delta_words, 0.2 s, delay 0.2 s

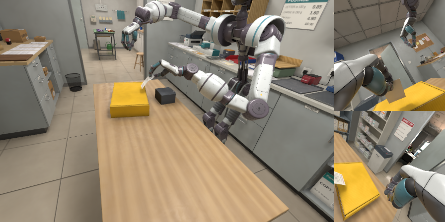R -250 209 1181, -6 100 -6, -70 -9 -71, 0, tips 19 56 148, 33 62 154, 4 63 154. L -72 330 995, -80 60 0, 59 80 10, 0, tips 22 -49 153, 30 -64 154, 6 -64 154. Base. Camera 525, 4 52 86, 100 -7 0

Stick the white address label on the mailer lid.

R right 0 tipaway 0t503514495i498487494m501494497 L left 50 up 1 near 16 cw 1 open 1t502485495i499511495m500504498 B500500500
